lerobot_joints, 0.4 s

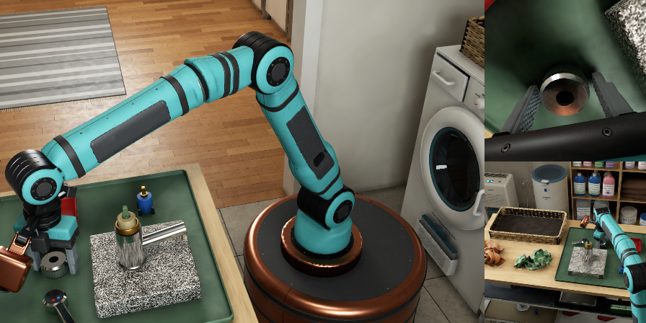R joints -5 23 80 0 77 -45, 878 72 869, 1 0 -100, -76 65 -1, 68. Camera 1025 987 1712, -46 -69 -57, -83 55 1
{"j1.pos": -5.1, "j2.pos": 22.5, "j3.pos": 80.0, "j4.pos": -0.2, "j5.pos": 76.7, "j6.pos": -44.7, "grip.pos": 62}

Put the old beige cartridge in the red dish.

{"j1.pos": -5.1, "j2.pos": 22.2, "j3.pos": 75.7, "j4.pos": -0.2, "j5.pos": 81.4, "j6.pos": -41.2, "grip.pos": 59}
